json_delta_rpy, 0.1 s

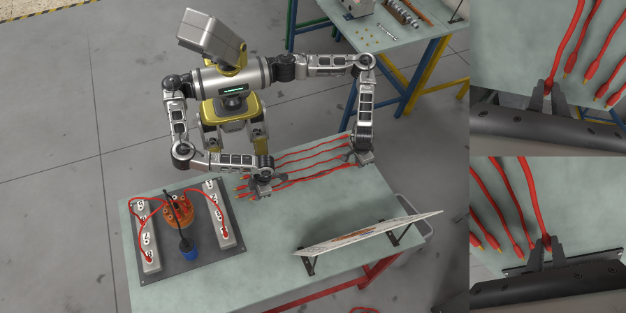R 432 11 57, 2 -17 -99, 99 10 0, 14. L 385 458 57, -1 17 -99, -99 -11 0, 14. Base. Camera 1045 -122 1275, -56 6 -83, 20 98 -7

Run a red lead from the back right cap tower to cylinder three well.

{"right": {"position": {"x": 0.5, "y": -6.0, "z": 7.7}, "rotation": {"roll": 4.1, "pitch": 0.3, "yaw": -0.2}, "grip": 0.00}, "left": {"position": {"x": 1.3, "y": -10.9, "z": 7.5}, "rotation": {"roll": -4.1, "pitch": -0.5, "yaw": 0.0}, "grip": 0.00}}
